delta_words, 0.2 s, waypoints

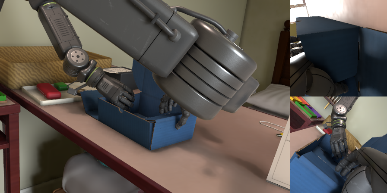R 89 253 731, -24 93 29, -60 -38 71, 47, tips 12 9 104, 18 69 106, 4 69 105, -10 69 102, -23 71 92. L -28 288 900, 64 58 51, -56 -11 82, 0, tips 14 -35 105, 18 -47 106, 3 -44 104, -11 -41 102, -23 -42 92. Base. Camera 1124, 3 27 96, 100 -10 0

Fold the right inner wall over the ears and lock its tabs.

R left 5 down 10 away 6 tipnear 16 tipright 13 close 3t501503501i500500500m500500501r500500500 L left 1 down 3 tipaway 1 tipright 1t500485494i499509497m501503498r500502499l500500500 B500500500
